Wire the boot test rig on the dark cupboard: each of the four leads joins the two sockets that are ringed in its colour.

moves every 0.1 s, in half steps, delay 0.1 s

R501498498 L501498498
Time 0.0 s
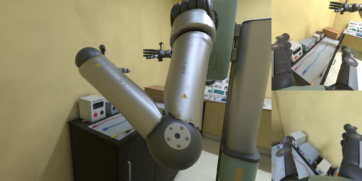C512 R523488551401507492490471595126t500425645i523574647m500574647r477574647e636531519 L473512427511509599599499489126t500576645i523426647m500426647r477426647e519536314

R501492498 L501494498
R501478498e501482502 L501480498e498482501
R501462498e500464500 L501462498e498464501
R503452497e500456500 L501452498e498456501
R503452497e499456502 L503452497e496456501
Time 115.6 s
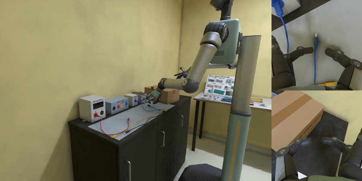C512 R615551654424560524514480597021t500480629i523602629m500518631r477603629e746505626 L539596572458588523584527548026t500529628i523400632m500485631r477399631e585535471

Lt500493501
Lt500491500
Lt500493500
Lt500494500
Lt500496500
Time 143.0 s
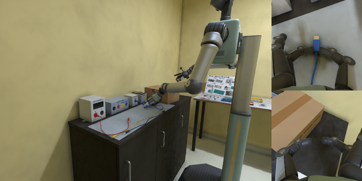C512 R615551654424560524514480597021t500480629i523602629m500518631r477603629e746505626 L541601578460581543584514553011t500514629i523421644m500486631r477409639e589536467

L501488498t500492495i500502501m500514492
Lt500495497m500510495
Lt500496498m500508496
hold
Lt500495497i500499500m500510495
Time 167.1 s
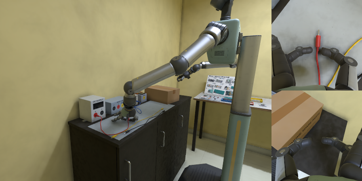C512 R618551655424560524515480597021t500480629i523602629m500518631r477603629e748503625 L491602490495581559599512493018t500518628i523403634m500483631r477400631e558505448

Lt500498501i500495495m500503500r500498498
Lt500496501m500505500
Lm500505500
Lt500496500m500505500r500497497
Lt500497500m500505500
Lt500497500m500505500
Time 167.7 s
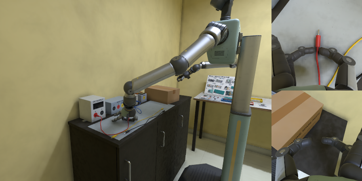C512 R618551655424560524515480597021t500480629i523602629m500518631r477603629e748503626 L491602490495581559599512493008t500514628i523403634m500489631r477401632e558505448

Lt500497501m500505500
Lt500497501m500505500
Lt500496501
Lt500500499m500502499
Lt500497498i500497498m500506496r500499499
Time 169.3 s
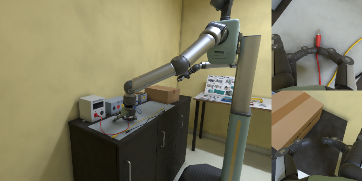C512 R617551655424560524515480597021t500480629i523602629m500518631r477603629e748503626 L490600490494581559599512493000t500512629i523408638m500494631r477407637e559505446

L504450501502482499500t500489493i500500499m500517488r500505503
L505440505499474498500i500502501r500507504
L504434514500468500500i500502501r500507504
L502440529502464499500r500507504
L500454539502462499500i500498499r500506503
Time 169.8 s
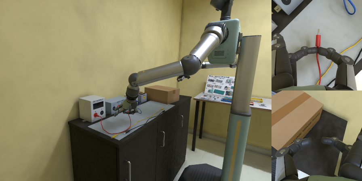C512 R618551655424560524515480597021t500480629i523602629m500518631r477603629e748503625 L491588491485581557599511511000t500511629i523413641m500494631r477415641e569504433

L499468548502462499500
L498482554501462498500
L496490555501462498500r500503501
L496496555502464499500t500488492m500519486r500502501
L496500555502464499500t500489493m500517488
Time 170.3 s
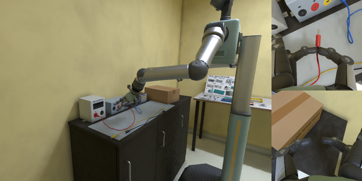C512 R618551655424560524515480597021t500480629i523602629m500518631r477603629e748503626 L490581504467581548589509545000t500511629i523411640m500494631r477421644e577511432

L495506557502462499500
L491516556500462500500e499538550
L484528556499462498500
L477538546499468498500
L476546535500476500500t500488492m500519486
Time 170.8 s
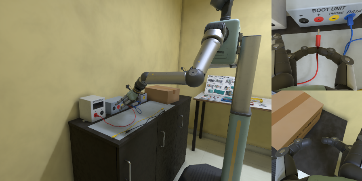C512 R618551655424560524515480597021t500480629i523602629m500518631r477603629e748503626 L486584519454582534568508573000t500511629i523411640m500494631r477422645e578522445

R502498499 L483536521500486500500t500486490m500522483
L494516508t500484489m500525480
Lm500524481r500501500
L503498497501500502500t500487492i500502501m500520486r500503501
Lt500489492i500501501m500518487r500502501
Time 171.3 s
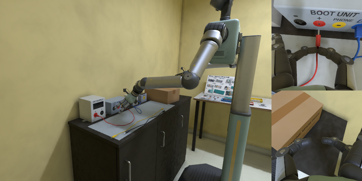C512 R618551656424560524515480597021t500480629i523602629m500518631r477603629e748503626 L482592524451582528559508581000t500511630i523411640m500494632r477422645e577526453

hold
Li500501500r500499500
L498500501499500498500i500501500
L494498502497502497500
L491498505496502495500i500504502
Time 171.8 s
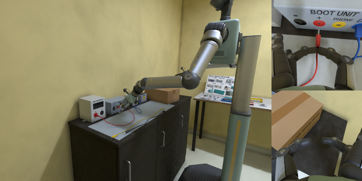C512 R618551656424560524515480597021t500480629i523602629m500518631r477603629e748503626 L482592525451582528559508581000t500511630i523414642m500494632r477423646e577526454

L493498506496502493500
L495496505496502493500i500505502
L498496501
L499498498i500503501
Li500503501
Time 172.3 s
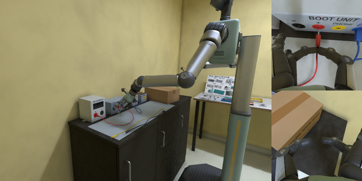C512 R618551656424561524515480597021t500480629i523602629m500518631r477603629e748503626 L480592526455586526561507579000t500511630i523419644m500494632r477423646e573525458

hold
hold
hold
L501500498
hold
L501498498
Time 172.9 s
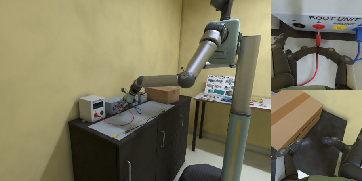C512 R618551655424560524515480597021t500480629i523602629m500518631r477603629e748503626 L480592526455586526561507579000t500511630i523422645m500494632r477423646e573525458

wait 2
L500498500
L498498501
L497498503
L495498504
L495498504
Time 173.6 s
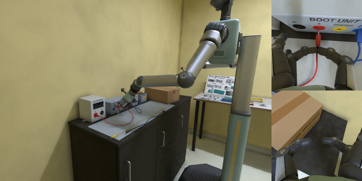C512 R618551655424560524515480597021t500480629i523602629m500518631r477603629e748503626 L480592526455586526561507579000t500511630i523422645m500494632r477423646e573525459

L497498503
L498498501
hold
hold
L498498501
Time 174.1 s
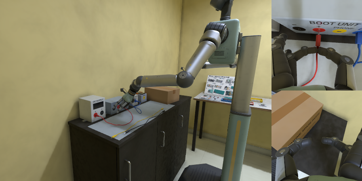C512 R618551655424560524515480597021t500480629i523602629m500518631r477603629e748503626 L479592527455586526561507579000t500511630i523422645m500494632r477423646e572525460

L495498504
L495498505
L493496506t500486491m500521484r500499499
L491496506t500484489m500524481
L493498506t500483487m500527477
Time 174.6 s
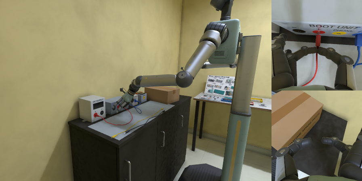C512 R618551655424560524515480597021t500480629i523602629m500518631r477603629e748503626 L477592528455586526561508579000t500511630i523422645m500494632r477423645e571524461

L493498506t500481485m500529474
L491498506t500479484m500531471
L489496507t500478482m500532469
L488496509
L486496510
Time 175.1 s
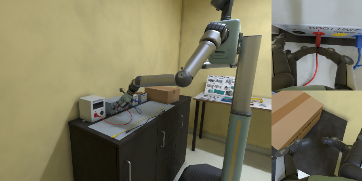C512 R618551655424560524515480597021t500480629i523602629m500518631r477603629e748503626 L476592529456586526561508579000t500511630i523422645m500494632r477422645e570524462

L488498509
L489496507501498502500
hold
hold
L495498504
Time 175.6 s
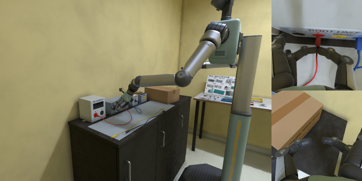C512 R618550655424560524515480597021t500480629i523602629m500518631r477603629e748503626 L476592529455586525560508579000t500511630i523422645m500494632r477422645e569524464

L498498501
L500498500
L502498499
hold
hold
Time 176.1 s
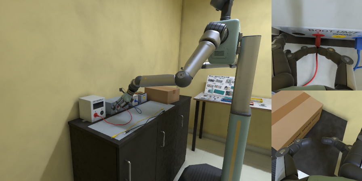C512 R618551656424560524515480597021t500480629i523602629m500518631r477603629e748503626 L476592529455586526560508579000t500511630i523422645m500494632r477422645e570524463

Lt500488492m500519487
Lt500500499m500501500
Lt500501500m500499500
hold
Lt500502500m500498500
L501500498i500498499m500498500r500498499
Lt500506500i500497499m500495500r500497499
Lt500507499i500487493m500491499r500488494
Lt500509499i500483490m500490499r500486492
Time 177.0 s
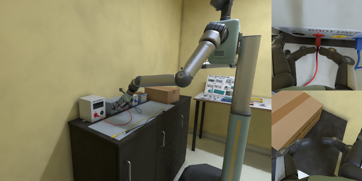C512 R618551655424560524515480597021t500480629i523602629m500518631r477603629e748503626 L476592529455585526560508580007t500515630i523419644m500490632r477419644e570524463

Lt500505499i500484490r500487491
Lt500502500i500488492r500487491
Li500493494
Li500496497r500494495
Li500497497r500498498
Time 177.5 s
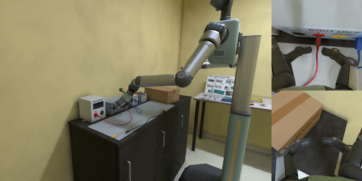C512 R618551655424560524515480597021t500480629i523602629m500518631r477603629e748503626 L476592529455586526560508580021t500520629i523400632m500481631r477399631e570524463

L508486490i500497497r500498498e499494488
L517468472500498500500i500496497r500496496
L522458451500488500500
L519462426501476502500
L514470415499468502500i500499499
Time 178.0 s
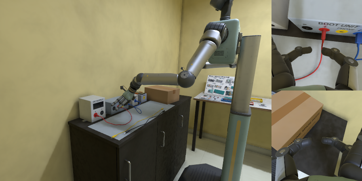C512 R618551655424560524515480597021t500480629i523602629m500518631r477603629e748503625 L479585519452585521552508585021t500520629i523397629m500481631r477400632e575524454

L508480417499466502500
L502488423499464502500
L498494426499464502500e533516493
L499494430499464502500e539526508
L502496433499464502500e530518504
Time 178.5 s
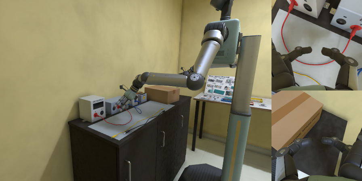C512 R618551655424560524515480597021t500480629i523602629m500518631r477603629e748503626 L479582499447584505525510596021t500520629i523397629m500481631r477400632e582526449

L502494433499464502500e522510498
L501494435499464502500e517508502
L499496436499464502500e512504497
L499496436497464503500e504498491
L500494438497464503500e503498495
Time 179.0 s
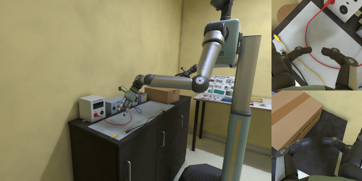C512 R618551655424560524515480597021t500480629i523602629m500518631r477603629e748503626 L479581481447583486491511599021t500520629i523397629m500481631r477400632e589530449

L500494438499462502500
L501496435499464502500
L499494434499464502500
L499496436499464502500e490494494
L499494434499464502500e486492495
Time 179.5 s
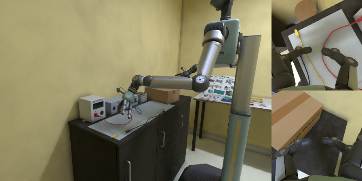C512 R618551655424560524515480597021t500480629i523602629m500518631r477603629e748503626 L478580463453582467458512590021t500520629i523397629m500481631r477400632e588528448

L498498430497464503500e484490496
L498504426497464503500
L499522428499466502500
L498540430499466504500e475494515
L498556447499468502500
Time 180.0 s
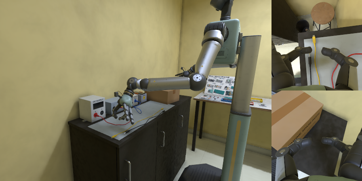C512 R618551655424560524515480597021t500480629i523602629m500518631r477603629e748503626 L477583443465580451430512570021t500520629i523397629m500481631r477400632e584526447

L500564471498478501500
L501548487499486502500e479504531
L503522497
hold
hold
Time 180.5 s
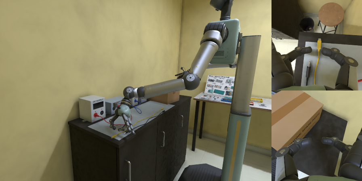C512 R617551655424561524515480597021t500480629i523602629m500518631r477603629e748503626 L477595437472579446420512559021t500520629i523397629m500481631r477400632e578527454

hold
hold
L498522499502502501500
L495540497504504505500
L498538499
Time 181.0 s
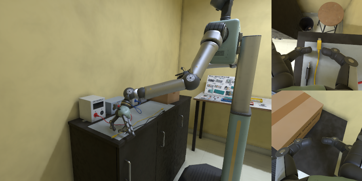C512 R618551655424560524515480597021t500480629i523602629m500518631r477603629e748503626 L476599437470580447421510560021t500520629i523397629m500481631r477400632e579527456

L500522500
L502512499
hold
hold
hold
L502502499
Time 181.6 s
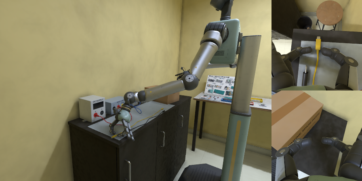C512 R618551655424560524515480597021t500480629i523602629m500518631r477603629e748503626 L476603437469579448421509560021t500520628i523397629m500481631r477400632e578528457

hold
L502502499
hold
Lt500501501
hold
hold
L502504499
L502506499
hold
Lt500502502
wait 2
Lt500498501m500504499r500497497
Lt500496501m500505500
Lm500505500
Lt500497501m500505500
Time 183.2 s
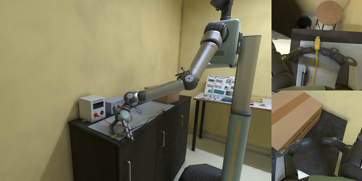C512 R618551656424560524515480597021t500480629i523602629m500518631r477603629e748503626 L475603438469579448421508560015t500517628i523397629m500485631r477401632e578528458

Lt500497501m500505500
Lm500505500
Lt500496500m500505500
Lt500500499m500502498
Lt500498498i500504503m500505496r500498499
Li500506505r500500499
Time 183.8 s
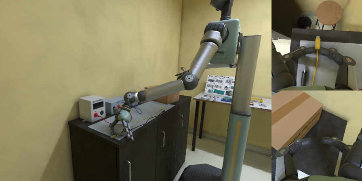C512 R618551656424560524515480597021t500480629i523602629m500518631r477603629e748503626 L476603438469579448421508560008t500515629i523397629m500490631r477401632e578528458

Lt500497499i500506505m500505498r500501501
Li500505504r500504503
Li500505504r500506504
Lr500503503
Lr500503502
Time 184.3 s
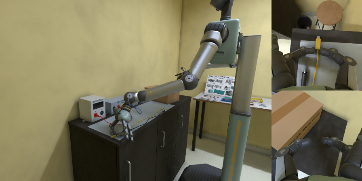C512 R618551656424560524515480597021t500480629i523602629m500518631r477603629e748503626 L476603438469579448421508560007t500516628i523406636m500491630r477406636e578528458

L503502497i500500499r500501501
L503494497i500498499r500500499
L503486497i500497498r500498498
L501480498t500496499m500505498
L501474498500504500500t500495498i500498498m500506497r500499500
L504460499500508500500i500498498m500507497r500502502
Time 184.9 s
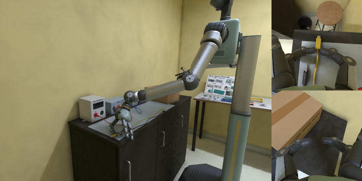C512 R618551655424560524515480597021t500480629i523602629m500518631r477603629e748503626 L476600437469580448421509561007t500515629i523406637m500491631r477405635e579528456

L505440505502514499500t500494497i500498498m500508495r500504503
L507422517502524499500m500509495r500504503
L511426539502530501500t500493496i500498498m500510494r500504503e540508472
L514448567502532501500m500511494e538510486
L517470585502536499500t500492496m500512493r500501501e534514501
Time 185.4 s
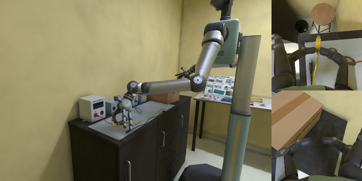C512 R618551655424560524515480597021t500480629i523602629m500518631r477603629e748503626 L477585442461580455432508573006t500515629i523409639m500491631r477409638e587529450

L516488589502536499500m500513493e532518510
L517498586504536499500t500491495i500495496m500513492r500498499e531518514
L516500581504536501500m500514491r500498498e528516517
L515500579502536501500t500490494i500496497m500515490e526516520
L516500581502536501500i500498498m500516490e523518525
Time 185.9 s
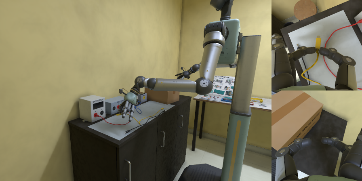C512 R618551656424560524515480597021t500480629i523602629m500518631r477603629e748503626 L481581467448581475464506593006t500515629i523410639m500491631r477409638e597534453

L515498579504536499500t500489493i500499499m500516489r500499499e521518525
L515500577504536499500i500499500m500517489r500499499
L513500577504536501500t500488493i500499499m500518488
L512498575504536501500t500489493m500517489r500498498
L515498577502536499500i500501501
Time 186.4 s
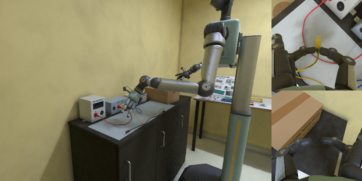C512 R618551655424560524515480597021t500480629i523602629m500518631r477603629e748503626 L485581488443582494494503600006t500515629i523411640m500491631r477414642e601538458

L515500579502536499500i500504502e502508531
L513500579504536499500e498506530
L512500582504536501500
L515502585504534501500i500503502
L515502591504534499500i500504502
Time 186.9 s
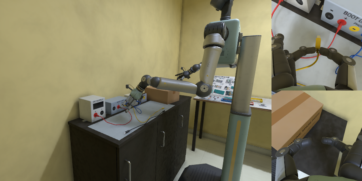C512 R618551656424560524515480597021t500480629i523602629m500518631r477603629e748503626 L489581511444582516528500596006t500515629i523416642m500491631r477416643e602540467

L507514593502534499500
L493532587502532499500
L485546566502526499500t500488492i500502500m500518487
L479548539502516501500t500486491m500521485r500495497
L482536517t500484489i500502501m500524482
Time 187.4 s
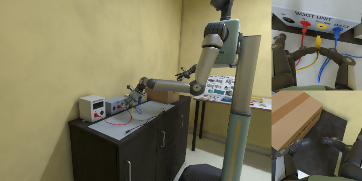C512 R618551656424560524515480597021t500480629i523602629m500518631r477603629e748503626 L489587535452581533554498584006t500515629i523420644m500491631r477416643e595540475

L492514502502502499500t500483487m500526479
Lt500484488m500525481
Lt500487491i500503501m500520486r500501500
Lt500489493i500502501m500517489r500501500
L498498501i500501500
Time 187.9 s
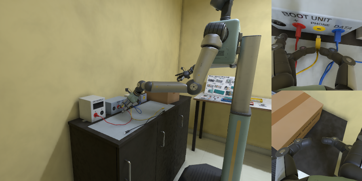C512 R618551655424560524515480597021t500480629i523602629m500518631r477603629e748503626 L487592537453581535557497582006t500514629i523423645m500491631r477412641e592539477

L493496504499502498500r500504502e484494500
L489494505
L488492503499502498500i500499500r500505503
L492492502499502498500
hold
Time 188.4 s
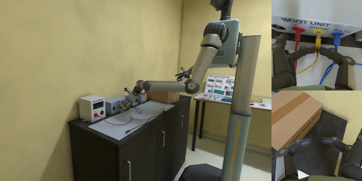C512 R618551656424560524515480597021t500480629i523602629m500518631r477603629e748503626 L485591539454582536558497581006t500514629i523423645m500491631r477417643e589538478

hold
hold
L499500498
L498500499
L496500501
L495498504
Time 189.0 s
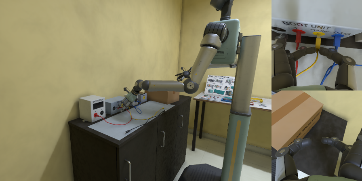C512 R618551656424560524515480597021t500480629i523602629m500518631r477603629e748503626 L484591539455582536559497581006t500514629i523423646m500491631r477419644e588537478

L495498504
L494498502
Lt500488492m500518488
Lt500486491m500521485
Lt500484489m500524482
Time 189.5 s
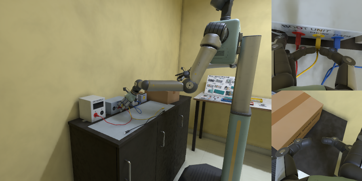C512 R618551655424560524515480597021t500480629i523602629m500518631r477603629e748503626 L483591540455582536559497581006t500514629i523423646m500491631r477419644e587537479

Lt500482487m500527479
Lt500479484m500530474
L496498499505500496500t500479483m500531472
L496496499509500495500
L494496500504500499500
L494498502497500503500
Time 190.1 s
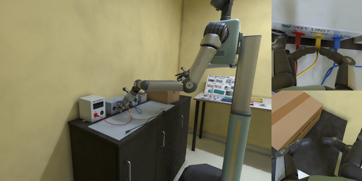C512 R618551656424560524515480597021t500480629i523602629m500518631r477603629e748503626 L483591540457582538559493581006t500514629i523423646m500491631r477419644e586537480

hold
hold
L494496502502500499500
hold
hold
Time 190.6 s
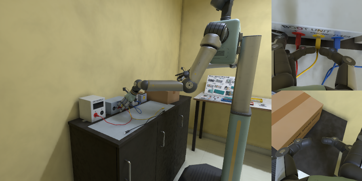C512 R618551656424560524515480597021t500480629i523602629m500518631r477603629e748503626 L483591540457582537559495580006t500514629i523423646m500490631r477419644e586537480

L493498504500496500500
L491496506501494502500
L489496507501494502500
L488496508501494502500
L484496509
